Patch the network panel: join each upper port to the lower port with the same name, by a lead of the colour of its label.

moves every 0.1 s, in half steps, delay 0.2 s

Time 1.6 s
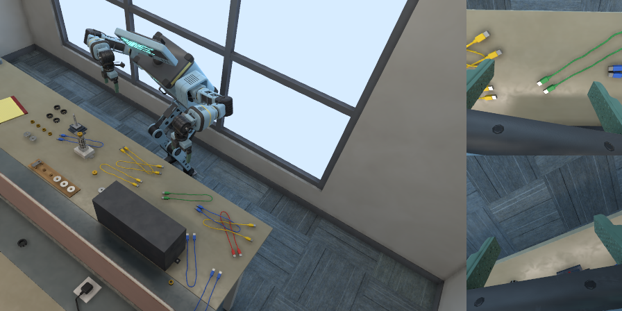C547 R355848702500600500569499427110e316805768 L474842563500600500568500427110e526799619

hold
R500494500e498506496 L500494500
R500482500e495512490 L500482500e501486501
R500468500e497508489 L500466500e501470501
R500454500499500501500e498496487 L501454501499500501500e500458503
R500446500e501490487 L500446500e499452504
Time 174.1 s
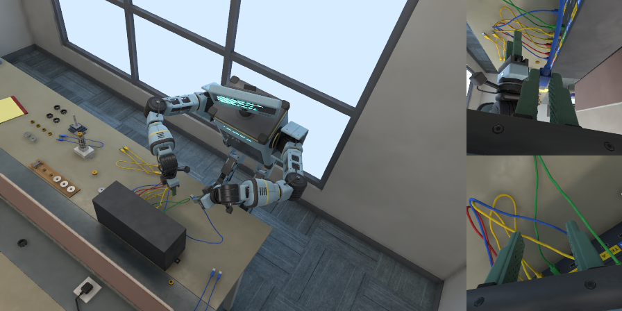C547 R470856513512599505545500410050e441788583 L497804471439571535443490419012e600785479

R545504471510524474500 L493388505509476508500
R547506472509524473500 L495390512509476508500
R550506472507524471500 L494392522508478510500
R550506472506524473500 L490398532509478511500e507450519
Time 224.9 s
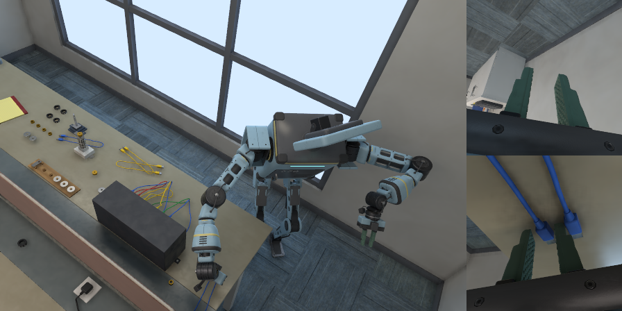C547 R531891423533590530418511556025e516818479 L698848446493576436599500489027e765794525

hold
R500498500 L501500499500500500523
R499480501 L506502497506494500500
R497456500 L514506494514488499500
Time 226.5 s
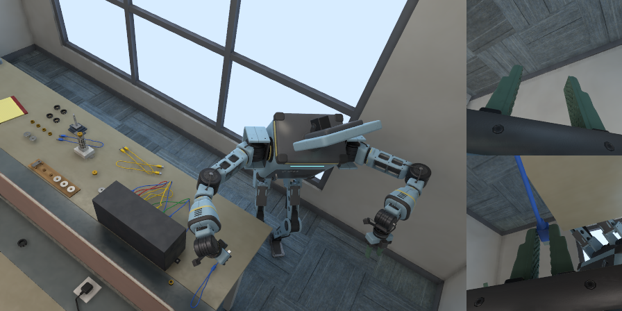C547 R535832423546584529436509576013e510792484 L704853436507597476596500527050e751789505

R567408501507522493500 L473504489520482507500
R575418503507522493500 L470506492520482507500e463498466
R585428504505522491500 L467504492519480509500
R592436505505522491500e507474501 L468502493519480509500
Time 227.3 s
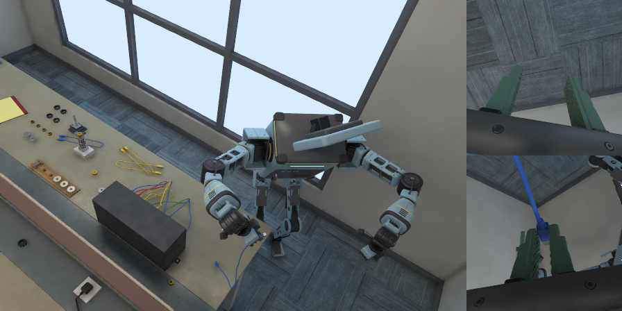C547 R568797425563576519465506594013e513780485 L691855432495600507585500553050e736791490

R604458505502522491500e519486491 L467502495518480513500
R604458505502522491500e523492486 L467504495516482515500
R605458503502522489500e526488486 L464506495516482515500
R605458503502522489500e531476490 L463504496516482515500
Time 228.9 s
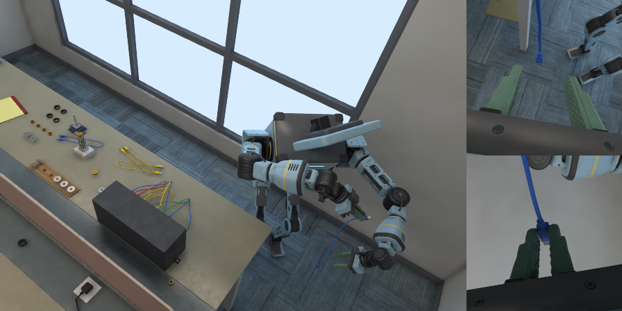C547 R659760429580553473532500595013e553757479 L662860432439574529543499590050e729809485

R527488500498510496500e523496502
L499500499
R500500500500500500500
hold
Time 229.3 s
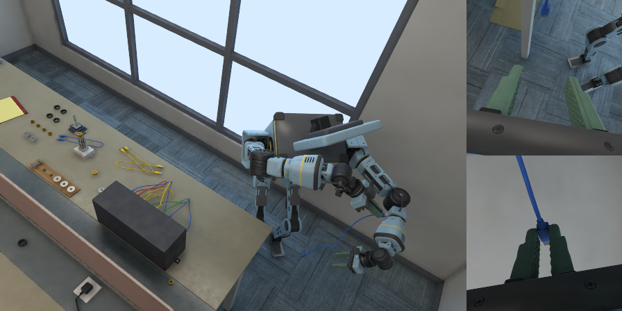C547 R669756429579550464541500591013e559755480 L661860433437572529542500591050e729810485

hold
B499499498
B498495492
R497500500 B496490483
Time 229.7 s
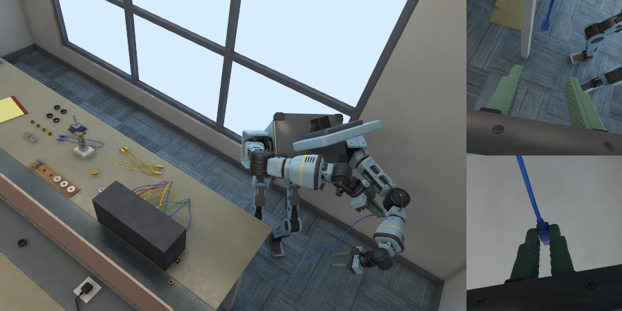C547 R669756429579550464541500591013e559755480 L661860433437572529542500591050e729810485

B494485473
B492481465
B490477458
B488473451
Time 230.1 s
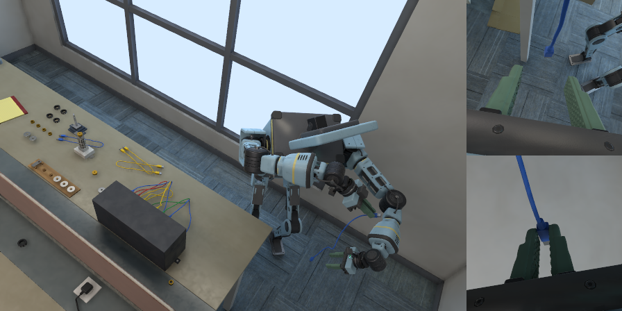C547 R655756428576550459547500588013e546755487 L647860432439572533547500588050e716810479

B486470446
B485468442
B484466438
B484465436
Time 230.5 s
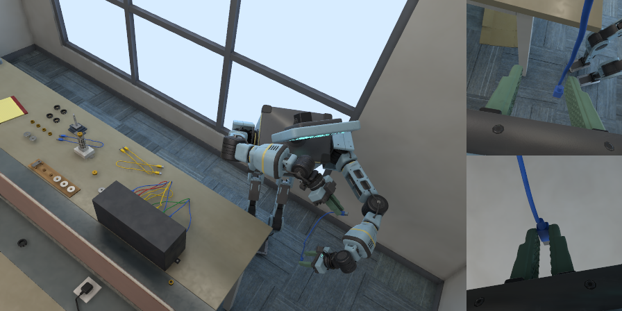C547 R620756430569550448560500580013e521755506 L613860435445572542561500580050e687810471

B483465436
B483465436
B484466438
B486468442
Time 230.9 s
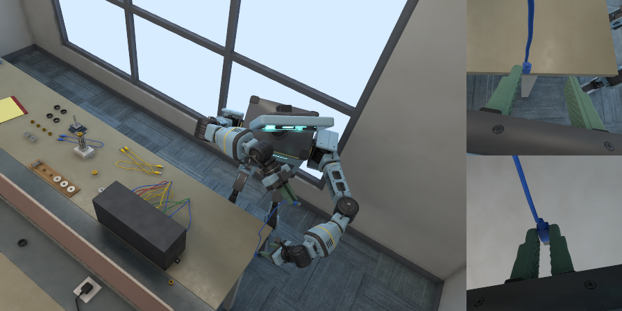C547 R577756440558550435575500567013e494755534 L571860447454572552575499566050e650810467

B487471447
B488474452
B490477458
B492481465
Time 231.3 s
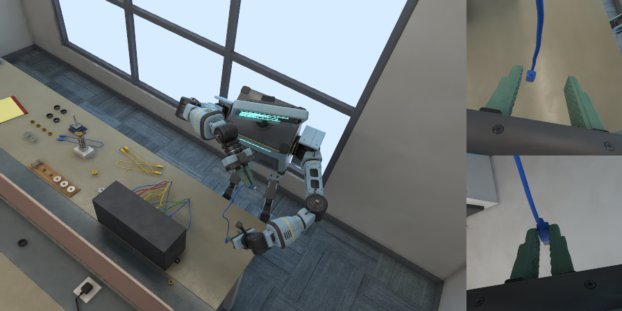C547 R540756456546550426585500553013e477755562 L536860464464572559585499552050e619810470

B494486474
B496491483
B498496492
hold
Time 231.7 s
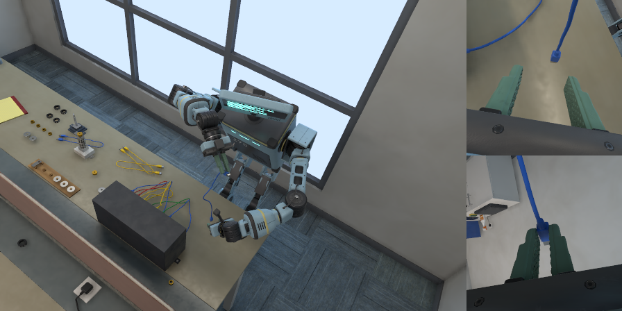C547 R522756468538550422590500544013e470755577 L518860476470572562590500543050e603809473

hold
hold
hold
hold
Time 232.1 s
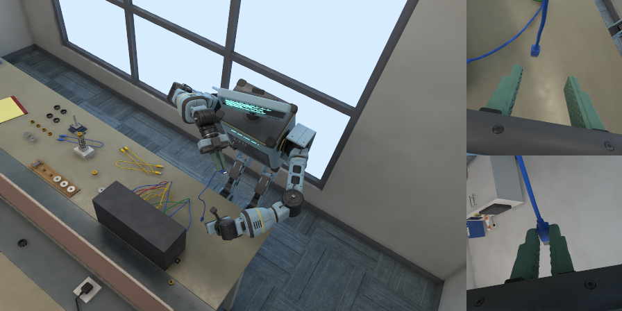C547 R521756468537550422590500543013e470755577 L517860476471572563590500543050e603809473

hold
R500500500
hold
hold
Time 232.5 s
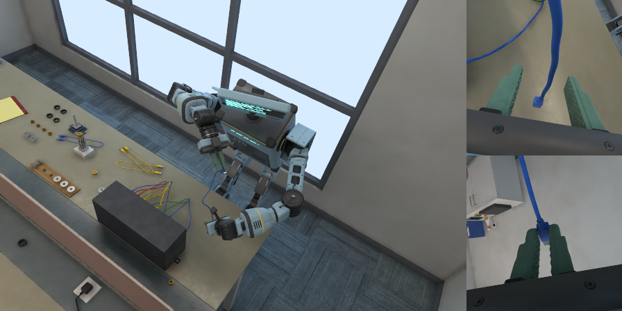C547 R521756469537550422590500543013e469755577 L517860476471572563590500543050e603810473

hold
hold
hold
hold
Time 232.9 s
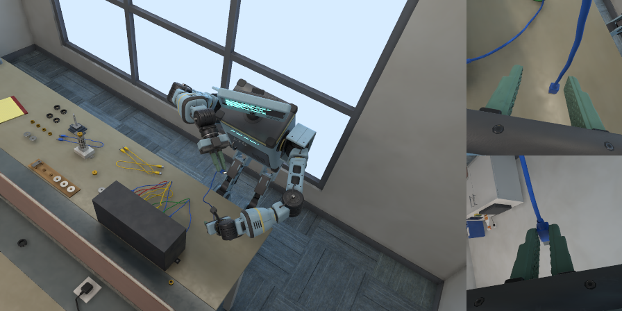C547 R521756469537550422590500543013e469755577 L517860476471572563590500543050e603810473

hold
hold
hold
hold
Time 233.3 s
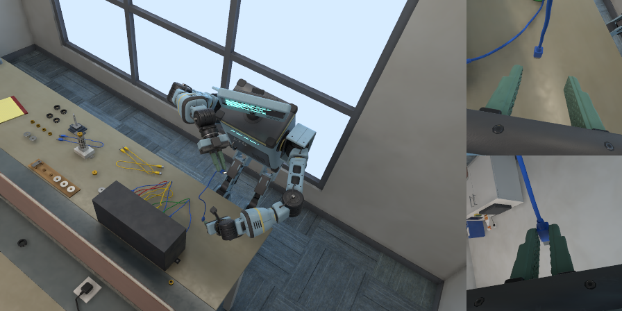C547 R521756469537550422590500543013e469755577 L517860476471572563590500543050e603810473

hold
hold
hold
hold
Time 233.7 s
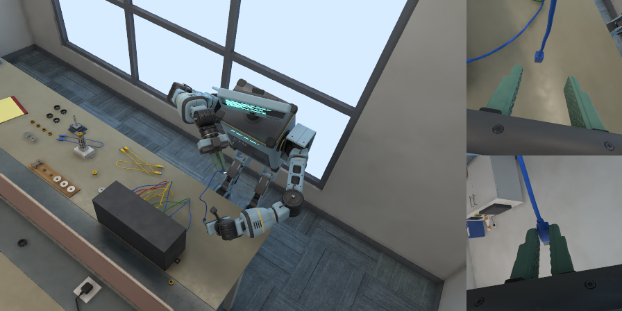C547 R521756469537550422590500543013e469755577 L517860476471572563590500543050e603810473

hold
hold
hold
hold
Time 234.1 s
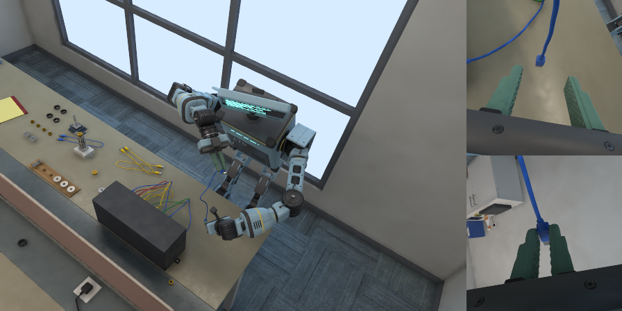C547 R521756469537550422590500543013e469755577 L517860476471572563590500543050e603810473

hold
hold
hold
hold
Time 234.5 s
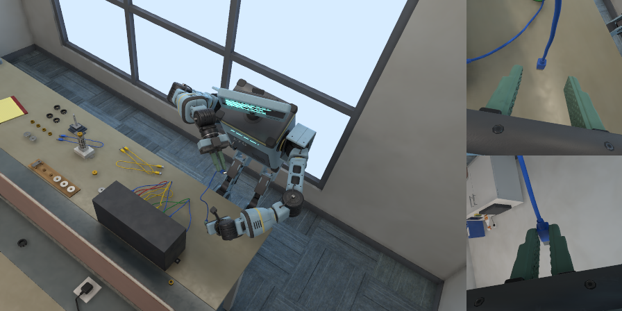C547 R521756469537550422590500543013e469755577 L517860476471572563590500543050e603810473

hold
hold
hold
hold
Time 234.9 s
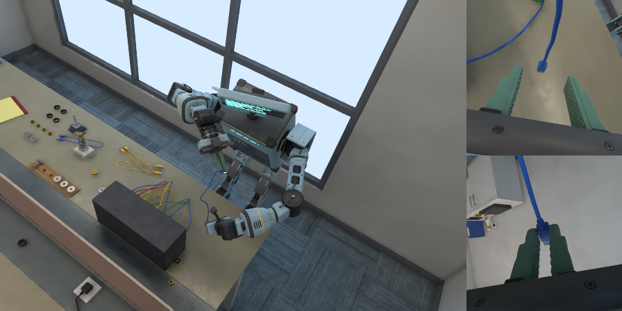C547 R521756469537550422590500543013e469755577 L517860476471572563590500543050e603810473

hold
hold
hold
hold
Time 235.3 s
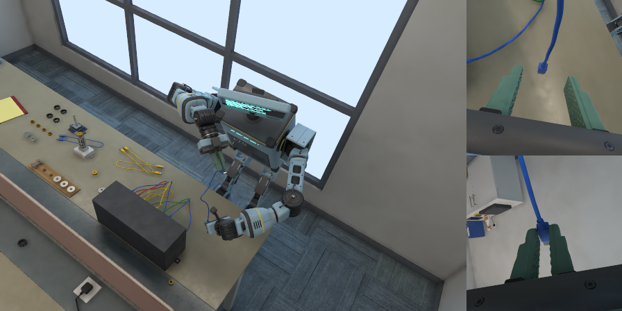C547 R521756469537550422590500543013e469755577 L517860476471572563590500543050e603810473

hold
hold
hold
hold
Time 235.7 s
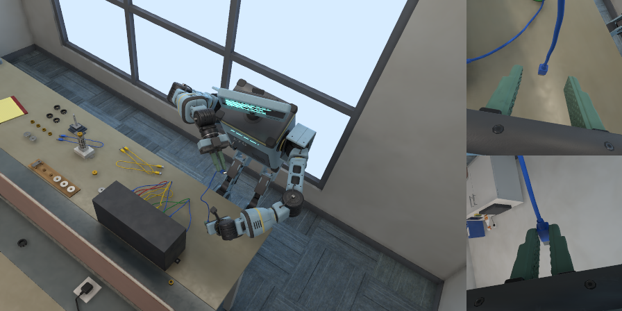C547 R521756469537550422590500543013e469755577 L517860476471572563590500543050e603810473

hold
hold
hold
hold
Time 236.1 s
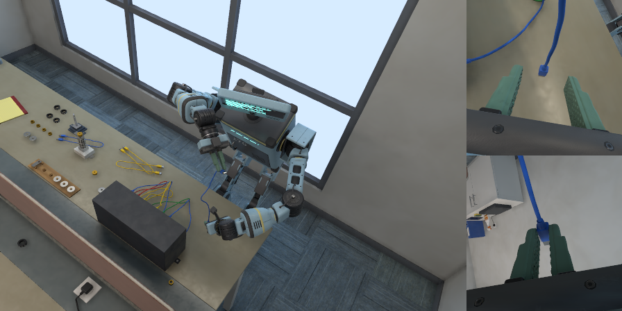C547 R521756469537550422590500543013e469755577 L517860476471572563590500543050e603810473

hold
hold
L499522507
L498544514
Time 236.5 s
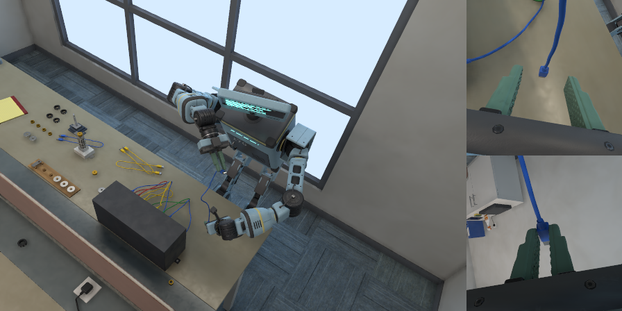C547 R521756469537550422590500543013e469755577 L517860476471572563590500543050e603810473

L495554520
L493552523
L491544525501500499500
L491532522
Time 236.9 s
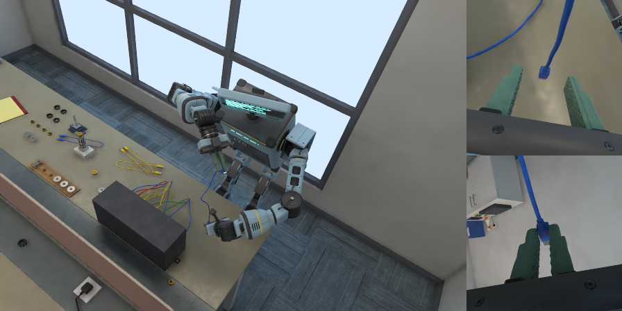C547 R521756469537550422590500543013e469755577 L516869480471572563590500543050e602815474

L494516513
hold
hold
L501500499500500500460
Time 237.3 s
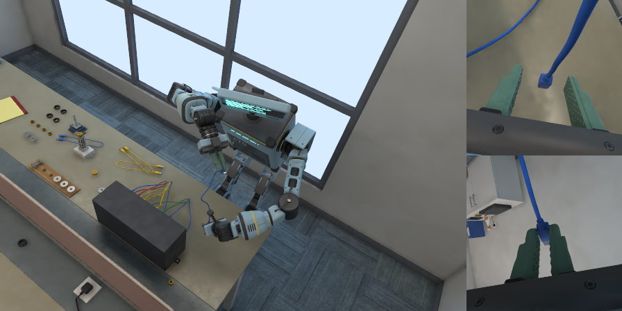C547 R521756469537550422590500543013e469755577 L515875483471572563590499543050e601818474

L500500500500500500460
L500500500500500500460
hold
hold
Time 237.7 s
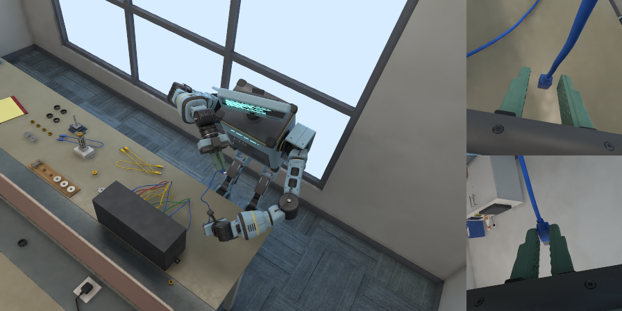C547 R521756469537550422590500543013e469755577 L515875483471572563590499543018e601818474

hold
R497502503 L500496500499502499500
R482512511504506501500e485506511 L500482500490506496500
R463524523506512503500e471508520 L500464500483512492500e487452496
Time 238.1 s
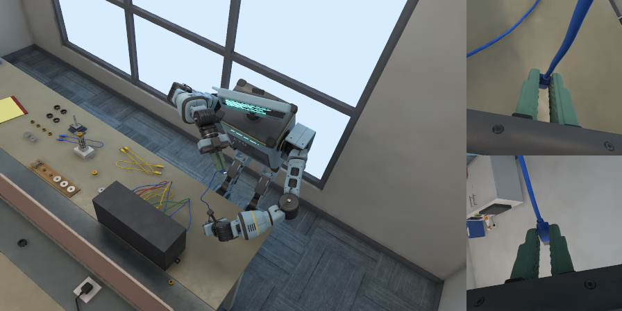C547 R521756469537550422590500543013e469755578 L515875483472572563591499542013e601817474

R447532535507516504500e459516528 L499444499478516491500
R437540543510518504500e455514538 L497432500475518491500
R430546547511520502500e454516542 L497426500471520490500
R428546550513520504500e453522543 L499422499470522492500
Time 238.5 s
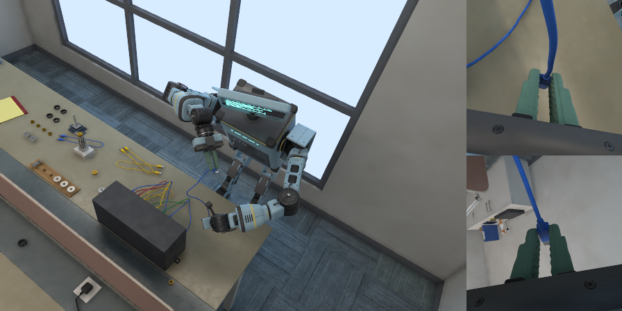C547 R510763476527555421595500533013e461758584 L515863483482583553595499532013e598805474

R426548552513520504500e457518547 L497418497471522493500
R426548552511520502500 L496416499471520493500
R426550552511522502500e460528547 L496418499470520494500
R426548552513522501500 L494418497469522496500
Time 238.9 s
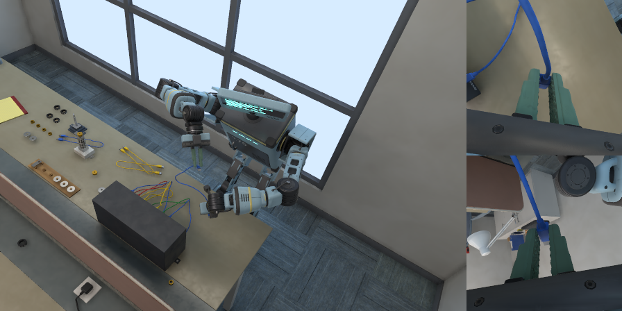C547 R494774487514562423598500518013e451762595 L514846483495594535599499517013e593790477

R426548552513520501500 L493418499470522497500
R425548553513520501500 L487416502469520499500
R426548552513520501500 L481420507470520500500e478440534
R426548552513520501500 L469426513469520502500e469442540
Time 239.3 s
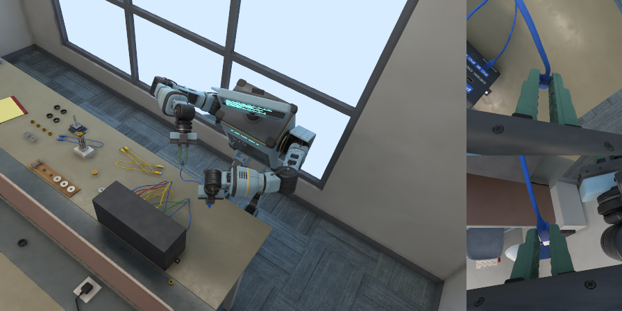C547 R477784499501569428600500501013e444768605 L512827483500599512600499501013e589777482

R428552553513520498500 L453450522469520502500e458458543
R429554552513522498500 L442480531469522504500e452474541
R434560549513522498500 L443520530471522506500e459490530
R441568544511520499500 L453552522469520507500e467504519
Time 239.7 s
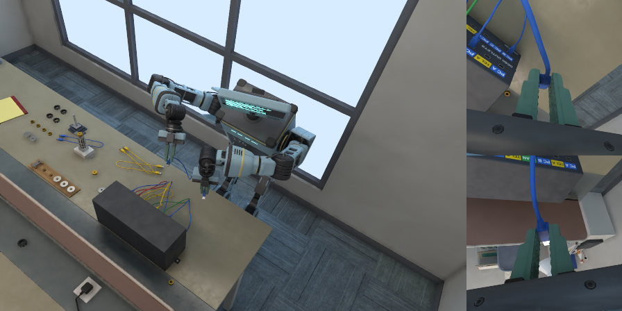C547 R461796510491576435599500485013e439773616 L503816488499599488599499485013e580767491

R452578538513520498500 L467572513471520509500e479510508
R463588532511520497500 L476580508472522510500
R476592524511520497500e492522509 L480580504472522510500
R485596516511520497500e494518497 L483582501471520511500
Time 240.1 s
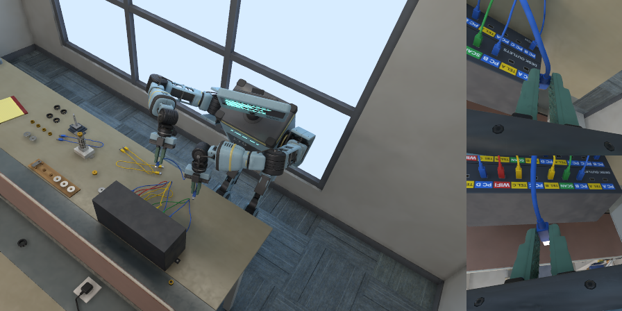C547 R450813519483581444595500470013e436780622 L495830491490594467595500470013e575769494

R495598509511520497500e495522482 L481580497472520513500
R503598506511520497500e496524472 L478578491474520514500
R504590504510520495500e497522470 L469568477474520514500
R506584503508520494500e498522469 L463558464477520514500
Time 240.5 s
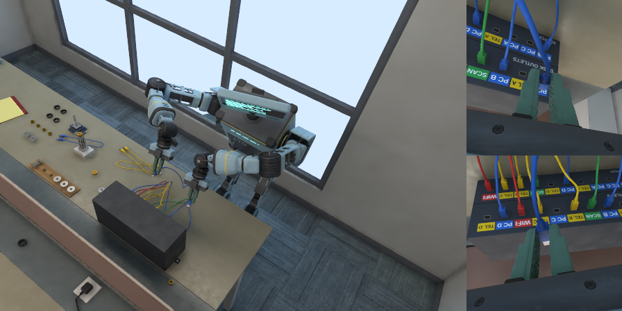C547 R448834521477586455590500455013e435784619 L490848490475583450590500455013e571774494

R506570503508518494500e500518470 L460554455479518514500
R503552503507514495500 L464554451482514511500
R501528501504508498500 L477562466488508508500
L491576486
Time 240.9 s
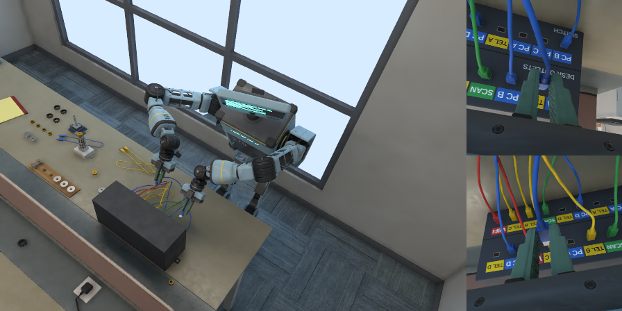C547 R449850522475590463583500444013e435789613 L482861481461571442583500444013e567783493

L497578497e492574490
L500572497e495566493
L501558499
L500542500e499538499
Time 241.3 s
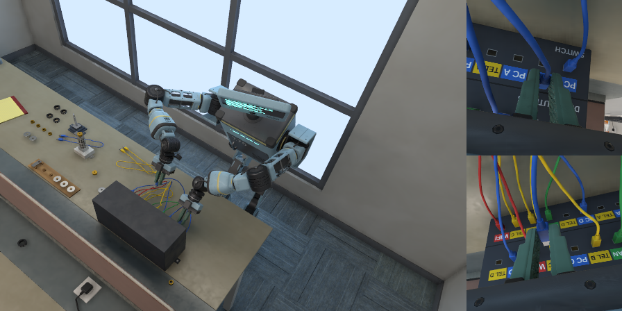C547 R449851522475590464582500443013e435789612 L480877479459569441582500443013e564798492

L500520500e503522497
Le503510497
hold
hold
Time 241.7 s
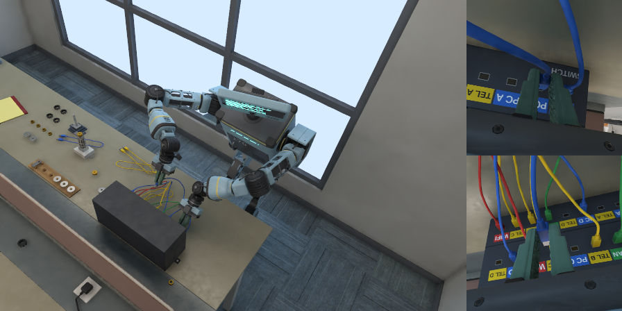C547 R449851522475590464582500443013e435789612 L480883479459569441582500443013e564803492

L489502488504500498500
L480504474507498495500
L482504475506498497500
L488502484
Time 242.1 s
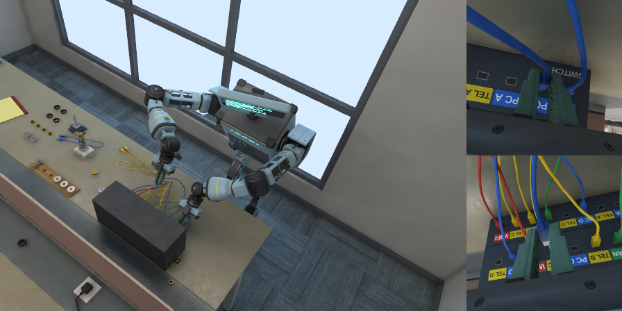C547 R449851522475590464582500443013e435789612 L478883476461571442583500444013e564804492

L491502486
L491502483
L486504479499500501500
L483506474
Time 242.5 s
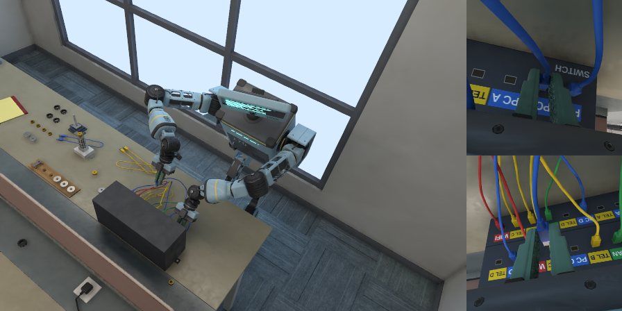C547 R449851522475590464582500443013e435789612 L476884474461572443583500444013e563806493

L481508470494500503500
L481512470493502505500
L481510470499500501500
L481508470506500497500e503520500
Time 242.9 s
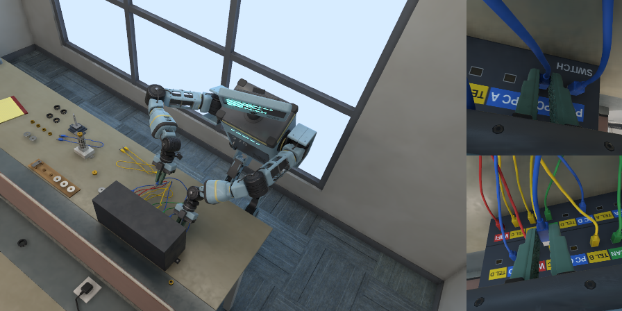C547 R450850522474590464582500443013e435789612 L475884473460571442583500444013e563808494

hold
hold
hold
L491506486499500501500
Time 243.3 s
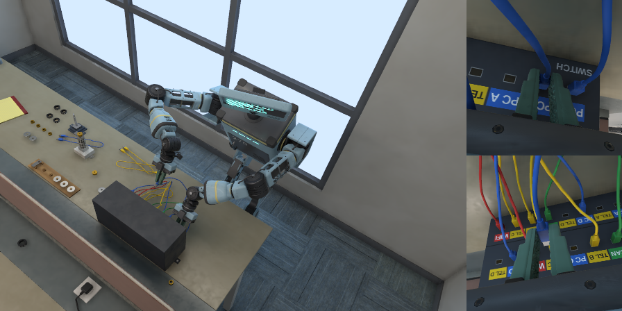C547 R450851522474590464582500443013e435789612 L475884472462574444583500444013e563809493

L500502500500500500500
L499500501
L497500500500500500514
hold
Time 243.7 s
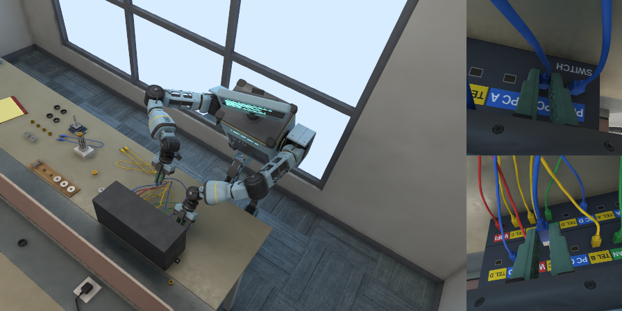C547 R448851521475590464582500443013e435789612 L475884472462574444583499444013e564808492

hold
hold
R503504494 L501498501
R518518465 L511482512
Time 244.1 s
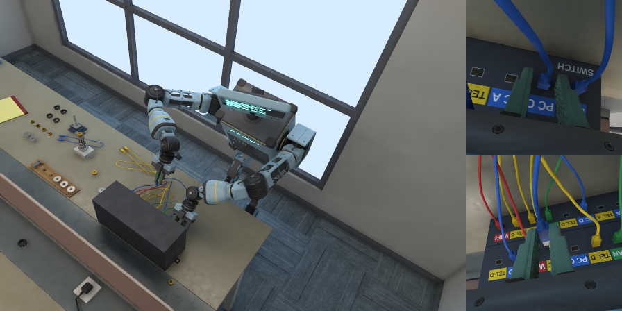C547 R449851522475590464582500443013e435789612 L475884473462574444582499443027e564808492

R526534432 L518464525
R500540414e520516418 L526448534e516448488
R472536418e519518434 L529436542
R472520450 L531426549
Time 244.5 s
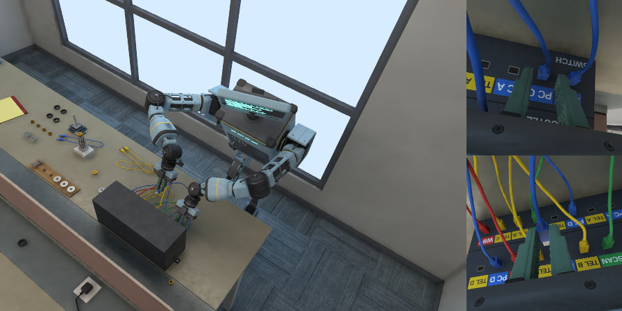C547 R451857509475590465582500443013e438791599 L479876477462574444582500443027e566802490

L535422553
R499498499e500500500 L542420546e528438493
L553426534e536438490
L570446506501502499500e560448476
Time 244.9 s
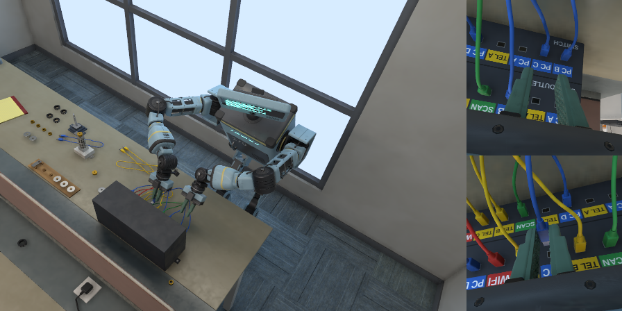C547 R448860503475590464582500443013e439793594 L487860488462573444582500443027e571788488

L586466483501504499500e582464463
L593480468501506499500e596474460
L594490461501508499500e606484461
L591494459501508499500e607488468
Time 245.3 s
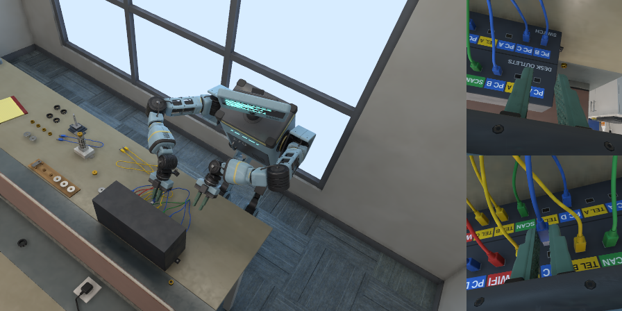C547 R448860502475590464582500443013e439793594 L504851486460574446581500441027e588780481

L593496457503508497500e612496475
L593494457501508499500e618496483
L593496457503508500500e620500493
L590496457501508499500e623512498
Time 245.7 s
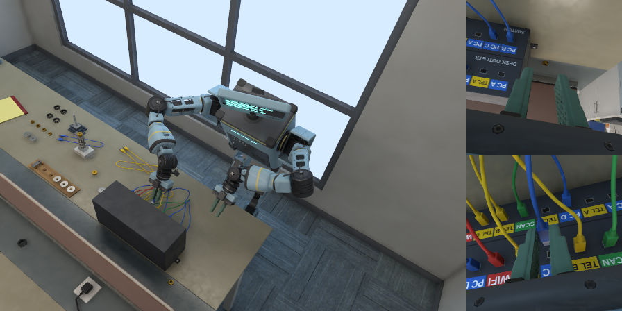C547 R448860503475590464582500443013e439793594 L525849477457575449576500435027e613778476

L589496459501508499500e629534503
L584496460501508499500e624540512
L576496464501508499500e610536521
L564498471501506499500e590540522
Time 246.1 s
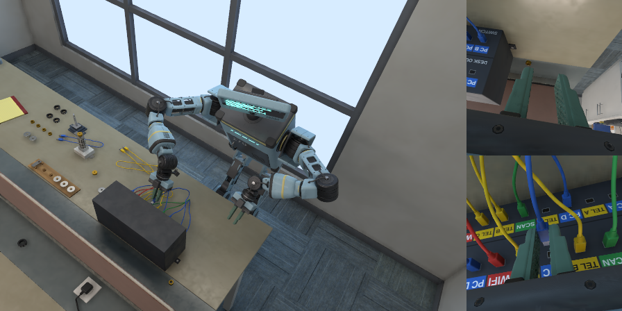C547 R448860502475590464582500443013e439793594 L545848468455576453572500431027e641784477

L548498476501506499500e569530522
L526498486
hold
hold
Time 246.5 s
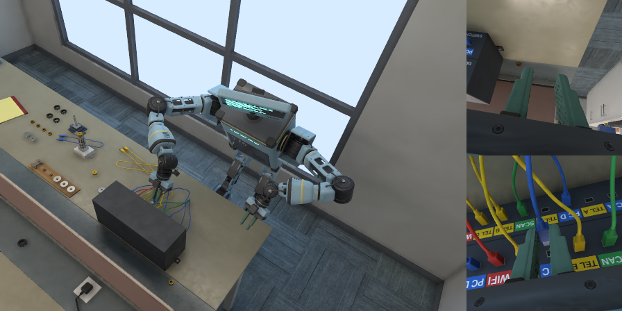C547 R448860503475590464582500443013e439793594 L555848463453576456569500427027e656790481

hold
R497494494503500497500
R491490489504500496500
R489492485503500497500
